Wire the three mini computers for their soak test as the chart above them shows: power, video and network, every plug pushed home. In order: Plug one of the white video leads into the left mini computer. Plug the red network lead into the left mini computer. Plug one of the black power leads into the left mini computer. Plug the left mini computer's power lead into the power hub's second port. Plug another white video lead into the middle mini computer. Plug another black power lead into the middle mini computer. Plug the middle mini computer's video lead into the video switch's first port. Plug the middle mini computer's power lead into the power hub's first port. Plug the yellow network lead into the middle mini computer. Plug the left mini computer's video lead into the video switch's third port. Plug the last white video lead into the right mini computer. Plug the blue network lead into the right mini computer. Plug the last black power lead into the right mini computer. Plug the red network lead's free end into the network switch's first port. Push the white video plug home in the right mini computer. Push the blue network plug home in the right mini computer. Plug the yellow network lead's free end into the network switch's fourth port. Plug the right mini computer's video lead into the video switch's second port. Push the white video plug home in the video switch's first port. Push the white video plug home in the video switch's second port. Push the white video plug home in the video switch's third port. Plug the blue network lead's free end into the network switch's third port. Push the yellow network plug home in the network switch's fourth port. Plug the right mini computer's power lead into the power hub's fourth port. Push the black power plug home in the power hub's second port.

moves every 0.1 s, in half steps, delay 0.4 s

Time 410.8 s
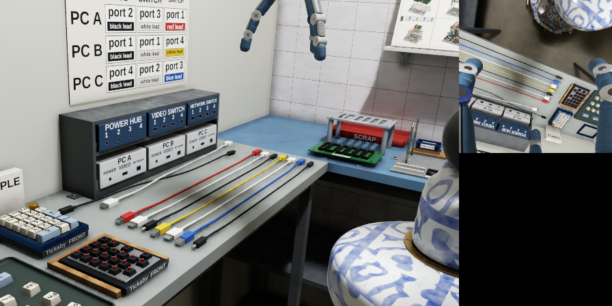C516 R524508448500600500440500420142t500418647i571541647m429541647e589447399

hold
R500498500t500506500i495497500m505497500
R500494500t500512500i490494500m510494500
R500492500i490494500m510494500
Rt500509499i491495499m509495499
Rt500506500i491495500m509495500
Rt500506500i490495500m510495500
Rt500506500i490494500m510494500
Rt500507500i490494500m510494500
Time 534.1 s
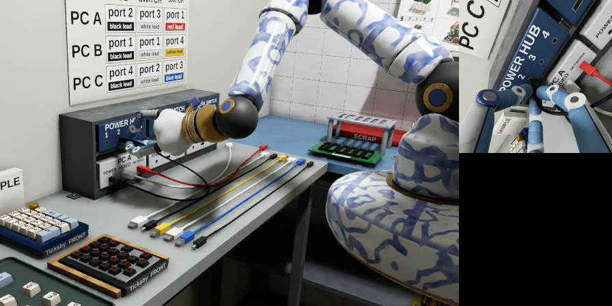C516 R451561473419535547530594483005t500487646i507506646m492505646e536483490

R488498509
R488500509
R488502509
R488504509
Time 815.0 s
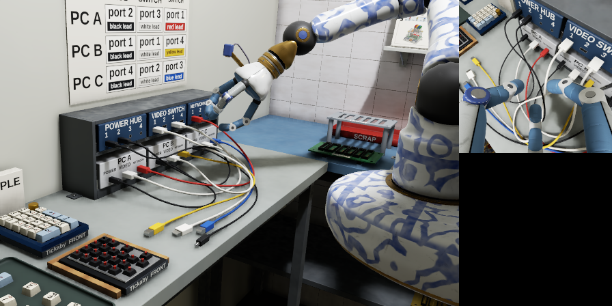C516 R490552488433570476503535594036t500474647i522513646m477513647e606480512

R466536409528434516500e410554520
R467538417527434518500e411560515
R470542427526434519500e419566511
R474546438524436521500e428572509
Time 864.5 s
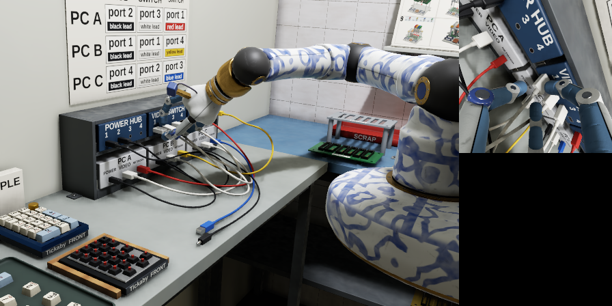C516 R466562500434564538515461591028t500478647i519511646m482512646e573520524

Rt500503500i498499500m501498500
Rt500505500i496498500m503497500
Rt500505500
Rt500505500i496498500m504497500
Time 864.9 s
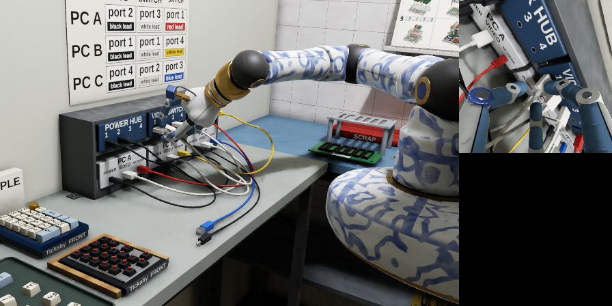C516 R466562500434564538515461591028t500478647i519511646m481512646e573521524

Rt500505500i496497500m504497500
Rt500505500i496497500m504497500
Rt500505500i500499500m504497500
Rt500505500i501500500m505497500
Rt500505500m505497500
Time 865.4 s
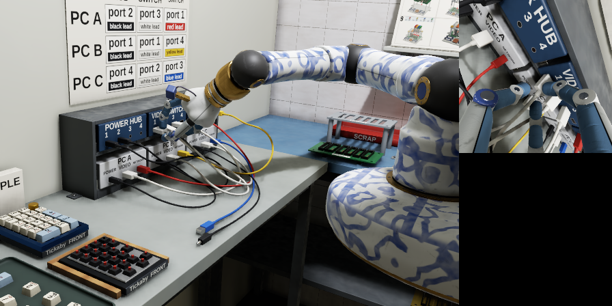C516 R466562500434564538515461591020t500484647i516509647m484510647e573521524

Rt500505500m505496500
R499500502t500500499m505496499
Rt500503499i497498499m503497498
Rt500507497i492496497m508495496
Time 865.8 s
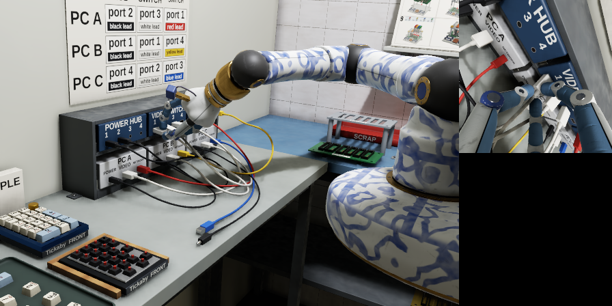C516 R466562500434564538515461591012t500490647i515508647m488508647e573521524

Rt500509497i491495496m509495495
hold
R495500504
R494498505t500507496i492495496
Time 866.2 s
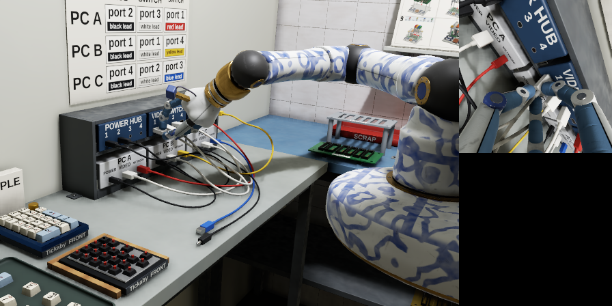C516 R466562500434564538515461591010t500491647i515508647m490506648e573521524

R491498506
R490498507
hold
hold
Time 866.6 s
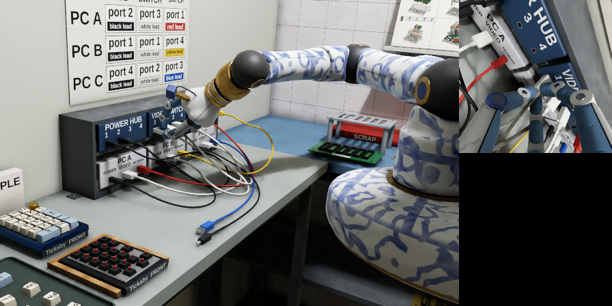C516 R466562500433564538515461591008t500492647i513508647m490507648e573521524

hold
R491504506
R489504504
hold
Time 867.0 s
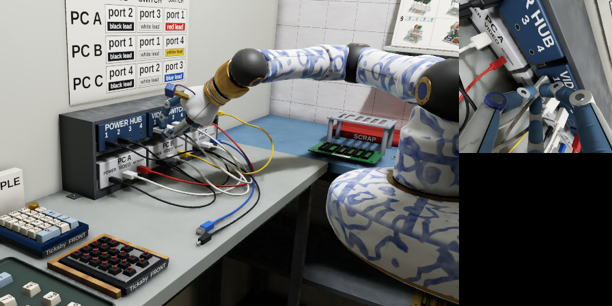C516 R465561500434564538515461591007t500492647i512507646m490506647e573520524

R488502506
R488500506
hold
R488500509
